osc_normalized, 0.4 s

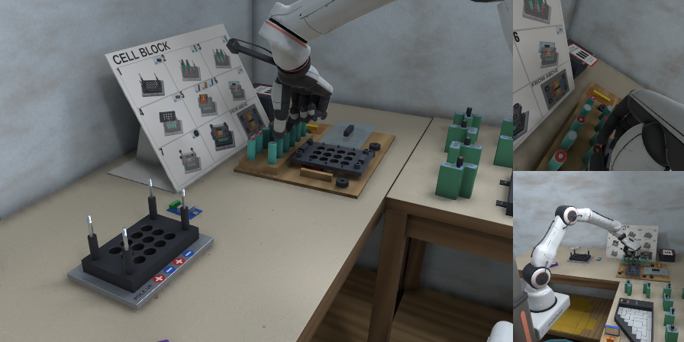R 687 -376 68, 12 2 -99, 15 -99 0, 5, tips 25 47 154, 25 87 157, 9 61 105, -14 57 94, -30 56 84. Base. Camera 173 497 469, 51 -74 -44, -83 -56 0

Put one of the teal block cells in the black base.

[-0.006, -0.007, 0.001, 0.000, 0.000, 0.000, 0.91, 0.000, 0.000, 0.000, 0.000, 0.000, 0.000, 0.000, 0.000, 0.000, 0.000, 0.000, 0.000, 0.000, 0.000, 0.000, 0.000, 0.000, 0.000]
